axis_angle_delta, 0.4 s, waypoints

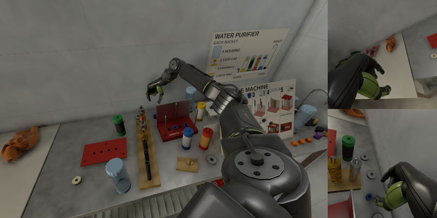R 562 -454 954, -7 16 -98, 91 41 0, 24, tips 15 20 124, 15 74 125, 7 43 74, -10 40 66, -21 39 59. L 422 257 1178, 1 0 -100, -98 17 -1, 19, tips 15 -23 125, 15 -70 125, 6 -43 75, -10 -40 66, -22 -39 59. Base. Head -44 40. Camera 83 -60 1409, 55 -54 -64, -70 -72 0

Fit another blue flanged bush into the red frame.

right position: 0.0 -0.2 -11.3; rotation: -0.38 -0.60 -0.70 0.1; gripper: 2.3; thumb: 0.0 0.0 0.0; middle: 0.0 0.0 0.0; ring: 0.0 0.0 -0.1; little: 0.0 0.0 0.0
left position: 0.0 0.0 0.0; rotation: -0.95 0.31 -0.03 0.1; gripper: 1.9; thumb: 0.0 0.0 0.0; index: 0.0 0.0 0.0; middle: 0.0 0.0 0.0; ring: 0.0 0.0 0.0; little: 0.0 0.0 0.0
base: 0.0 0.0 0.0
head: 0.1 0.0
